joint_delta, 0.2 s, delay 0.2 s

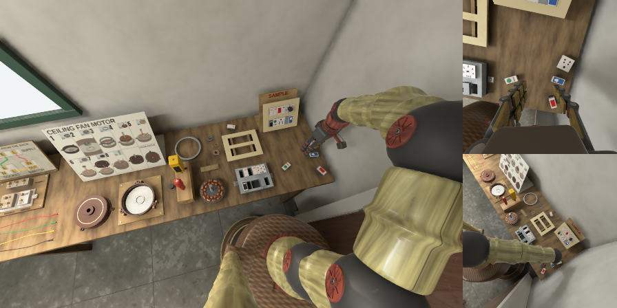R joints 1 -1 52 88 1 41 -49, 530 -6 142, -1 1 -100, 73 -69 -1, 61. Torso joints 243. Camera 34 213 912, 39 15 -91, 35 -94 0

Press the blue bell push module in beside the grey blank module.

R549572495439492488655500
